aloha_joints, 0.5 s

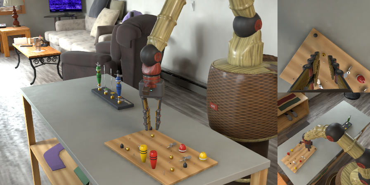R joints -15 28 33 85 0 34 143, 599 158 66, 0 0 -100, -79 61 0, 24. Torso joints 287. Base. Camera 1149 1339 628, -37 -88 -31, -92 39 -3
[-0.268, 0.489, 0.579, 1.485, 0.004, 0.586, 2.491, 0.18, 0.287, 0.000, 0.000, 0.000]

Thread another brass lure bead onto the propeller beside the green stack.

[-0.268, 0.520, 0.589, 1.470, 0.004, 0.560, 2.491, 0.18, 0.287, 0.000, 0.000, 0.000]
